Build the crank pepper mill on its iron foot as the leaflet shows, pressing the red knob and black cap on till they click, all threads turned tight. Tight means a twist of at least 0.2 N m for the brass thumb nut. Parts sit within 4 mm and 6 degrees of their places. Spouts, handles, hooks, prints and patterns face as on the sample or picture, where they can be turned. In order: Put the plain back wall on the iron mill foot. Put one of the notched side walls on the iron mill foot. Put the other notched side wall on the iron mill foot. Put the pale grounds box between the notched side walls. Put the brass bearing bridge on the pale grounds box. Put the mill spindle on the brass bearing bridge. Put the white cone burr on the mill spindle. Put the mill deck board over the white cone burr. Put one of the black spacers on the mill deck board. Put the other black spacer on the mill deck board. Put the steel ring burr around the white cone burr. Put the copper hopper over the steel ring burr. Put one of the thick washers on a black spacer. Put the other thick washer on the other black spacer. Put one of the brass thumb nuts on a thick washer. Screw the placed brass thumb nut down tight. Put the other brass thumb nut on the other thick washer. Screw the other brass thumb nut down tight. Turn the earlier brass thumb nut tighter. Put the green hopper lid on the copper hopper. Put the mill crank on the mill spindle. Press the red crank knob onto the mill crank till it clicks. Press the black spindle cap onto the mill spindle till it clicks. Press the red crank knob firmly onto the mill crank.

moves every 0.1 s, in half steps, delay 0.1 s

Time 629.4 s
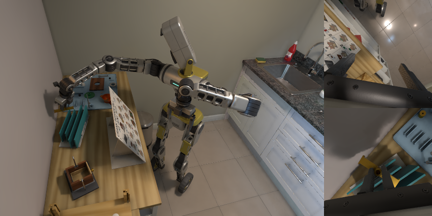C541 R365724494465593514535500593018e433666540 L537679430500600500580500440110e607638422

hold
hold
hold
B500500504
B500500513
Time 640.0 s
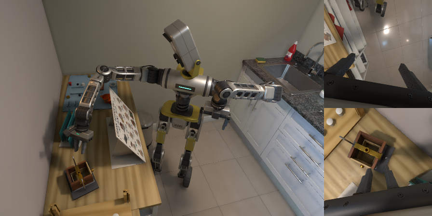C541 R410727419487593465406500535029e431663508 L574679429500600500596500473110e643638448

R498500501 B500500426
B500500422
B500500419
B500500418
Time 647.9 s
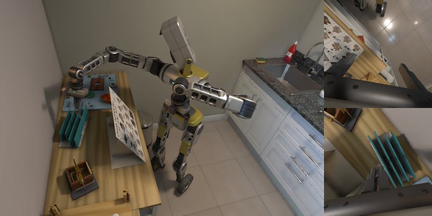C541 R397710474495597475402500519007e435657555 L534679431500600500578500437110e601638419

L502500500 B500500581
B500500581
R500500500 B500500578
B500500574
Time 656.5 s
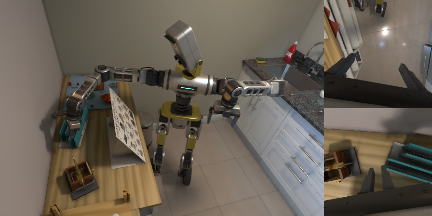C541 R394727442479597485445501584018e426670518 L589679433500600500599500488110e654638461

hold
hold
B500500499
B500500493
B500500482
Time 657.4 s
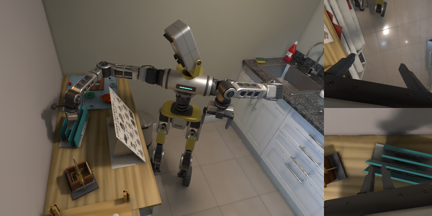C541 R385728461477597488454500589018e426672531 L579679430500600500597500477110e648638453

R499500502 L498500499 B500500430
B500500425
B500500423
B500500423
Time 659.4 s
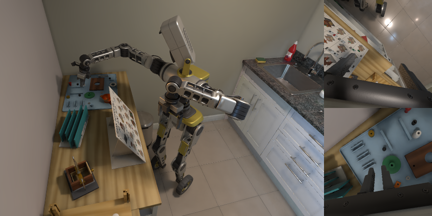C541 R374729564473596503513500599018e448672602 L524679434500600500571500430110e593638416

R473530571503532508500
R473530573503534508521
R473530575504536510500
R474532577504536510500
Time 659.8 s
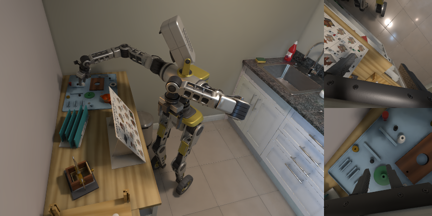C541 R368735579470595512537500593040e449674603 L524679434500600500571500430110e593638416

R474532577505536507500
R473530575505536507500
R473530573505536507500
R475532573505534507500
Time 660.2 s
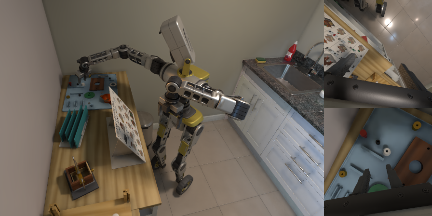C541 R362742596469592523560500580040e448674601 L524679434500600500571500430110e593638416

R476536567505530507500
R480538556505526505500
R489530532505516503500
R496518511
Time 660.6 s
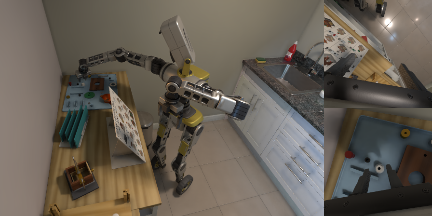C541 R358750609472590533576500565040e443677593 L524679434500600500571500430110e593638416

R500508502500500500500
hold
hold
R500512498500492500497
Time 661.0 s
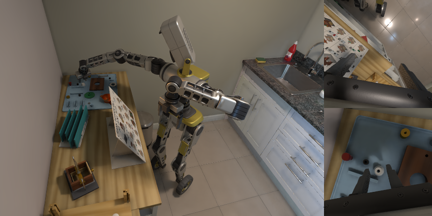C541 R358751609472590533576500565040e442679591 L524679434500600500571500430110e593638416

R498526498500484500500
R498534498500488500500
R498534498
R500526498
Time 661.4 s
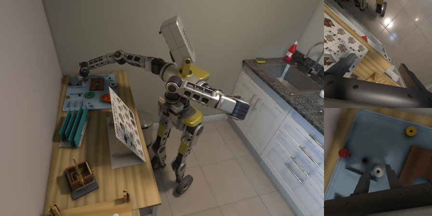C541 R357757609469590531571500570037e442680590 L524679434500600500571500430110e593638416

R500516500
hold
R500502500
hold
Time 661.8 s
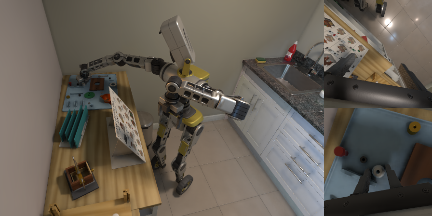C541 R357760609469590531571500570037e441683588 L524679434500600500571500430110e593638416

R500500502500500500463
hold
R500500500
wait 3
R500478500
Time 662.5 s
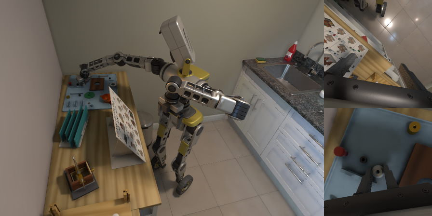C541 R357760609469590531571500570029e441683588 L524679434500600500571500430110e593638416

R501454496
R502440473
R503438445
R505446418
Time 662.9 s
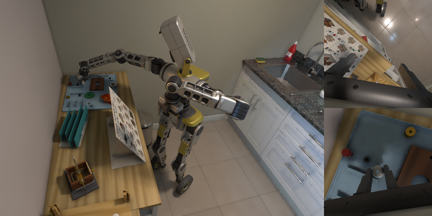C541 R358752607469590531571500570029e442678592 L524679434500600500571500430110e593638416

R505454404
R506460398
R506460396
R506462398
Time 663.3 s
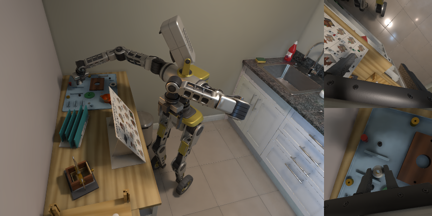C541 R359742588469590531571500570029e442673592 L524679434500600500571500430110e593638416

R507462402
R506470420
R503478443
R501490469
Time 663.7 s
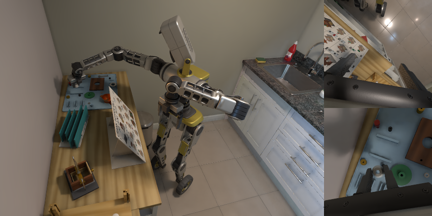C541 R360734568469590531571500570029e439670584 L524679433500600500571500430110e593638416

R500496490
hold
hold
B500500503
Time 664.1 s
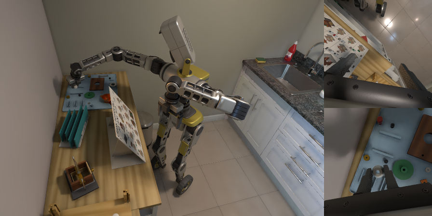C541 R360732564469590531571500570029e438670582 L524679434500600500571500430110e593638416

B500500512
B500500524
R501500496 B500500537
L502500498 B500500548
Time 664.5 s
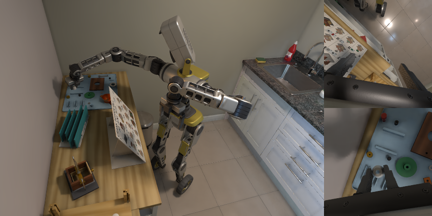C541 R359732557468590530569500573029e437670578 L527679433500600500574500432110e597638418

R500500496 B500500558
L502500500 B500500566
R500498498500498500500 L502500500 B500500572
L502500500 B500500576
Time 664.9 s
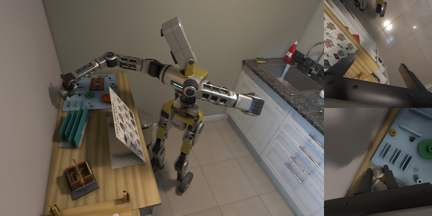C541 R357733524464590524556500583029e430670557 L544679429500600500584500445110e615638426

R500498498 B500500578
B500500577
B500500574
B500500569
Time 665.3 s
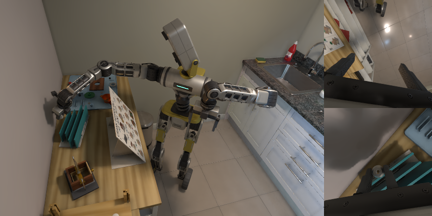C541 R364732478459590515535500594029e427670527 L567679428500600500594500466110e637638441

B500500562
R499500502 B500500553
B500500542
R498500504 B500500530
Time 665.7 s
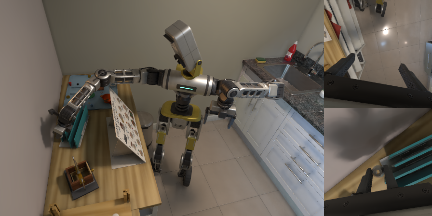C541 R377732443457590507517500599029e430670503 L586679432500600500599500484110e652638458

L497500501 B500500517
R498500503 L496500500
hold
hold
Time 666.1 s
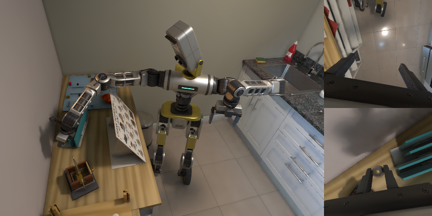C541 R382732432456590505511500599029e431670496 L591679434500600500599500490110e656638464

R500500500
hold
hold
R508494491500490500500
R515488481500480500500
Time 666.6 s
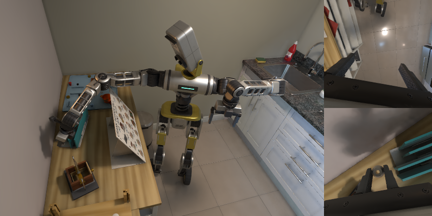C541 R382732433457590505511500599029e431670497 L591679434500600500599500490110e656638463

R522480473500470500500
R525478468500464500500
R527478465500462500500
R527478465500462500500
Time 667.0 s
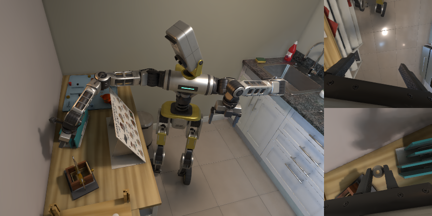C541 R386729428457590496491500600029e431669498 L591679434500600500599500490110e656638463

R529478466500462500500
R529478466500462500500
R529476466500462500500
R530476464498462499500
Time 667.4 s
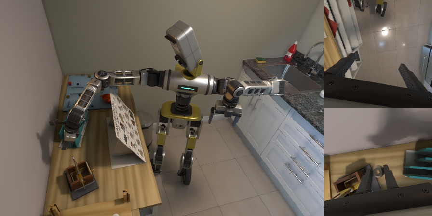C541 R392724420459590484463500593029e430668499 L591679434500600500599500490110e656638463

R531478465498462499500
R530478467500462500500
R530478467500462500500
R529478466500462500500
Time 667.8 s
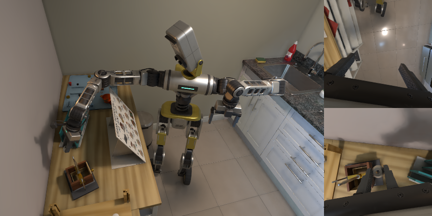C541 R398719413466590473439500579029e431667499 L591679434500600500599500490110e656638463

R530478467500462500500
R530478467500462500500
R530478467500462500500e508488486
R529480468500462500500
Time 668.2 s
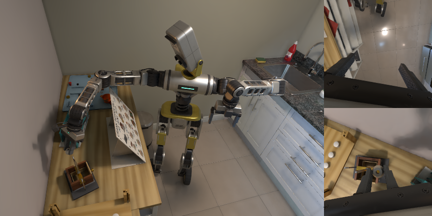C541 R405715406475590465419500559029e432666496 L591679434500600500599500490110e656638463

R531480469500462500500
R531484469500462500500
R528494472500466500500
R523506476500472500500
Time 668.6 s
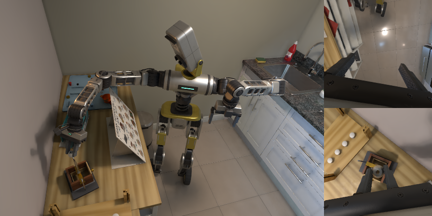C541 R411711399485590459406500534029e433664492 L591679434500600500599500490110e656638463

R512514486500484500500
R505514496
R500508500
hold
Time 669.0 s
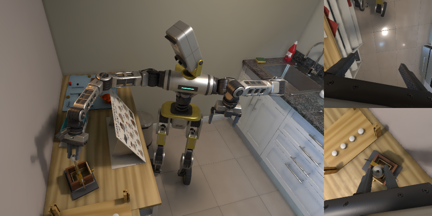C541 R414713396491590458402500521029e435665490 L591679434500600500599500490110e656638463

hold
hold
R500508500
R502518501
R502524501
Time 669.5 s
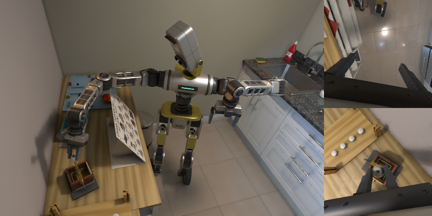C541 R414714396491590457402500521029e435666490 L591679434500600500599500490110e656638463

R500522500
R500518500
R500514500
R500510500
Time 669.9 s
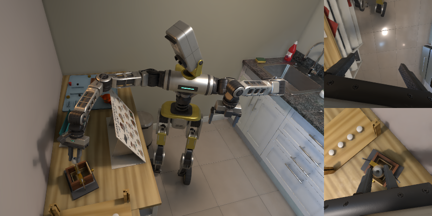C541 R415718396491590457402500521029e434667490 L591679434500600500599500490110e656638463

R500508500
R500506500
hold
hold
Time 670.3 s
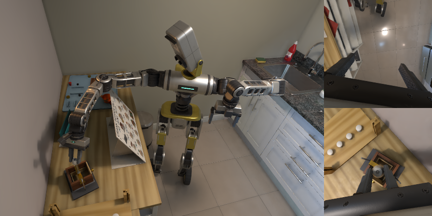C541 R415720396491590457402500521029e434668490 L591679434500600500599500490110e656638463

hold
R500512500
R500526500
R499540502
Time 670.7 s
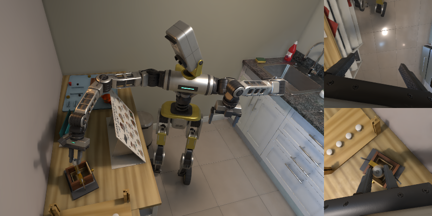C541 R415722396491590458402500521029e434668490 L591679434500600500599500490110e656638463

R500546500
R500550500
R500550500
R500550500
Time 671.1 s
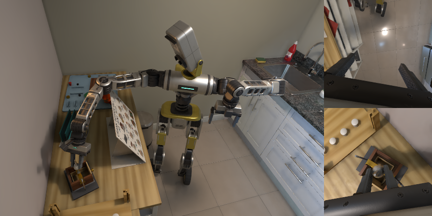C541 R414732396491590458402500521029e434671489 L591679434500600500599500490110e656638463

R500546500
R500534500
R500520500
R500512500
